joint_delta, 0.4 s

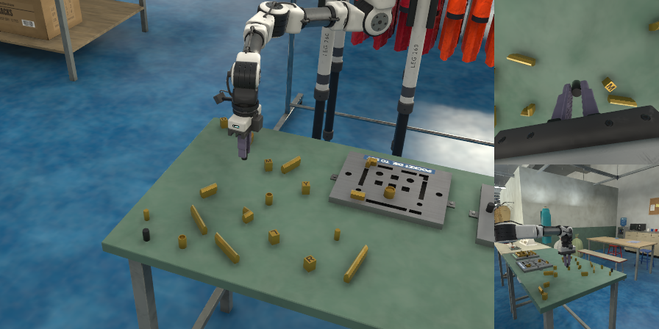R joints 54 97 -96 66 98 -87 -73, 840 -233 94, 0 -1 -100, -99 10 -1, 16. Torso joints 657. Base. Camera 2035 154 927, -78 -25 -57, -31 95 1

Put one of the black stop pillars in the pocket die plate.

R508517509712507518694484 T504 B500500500
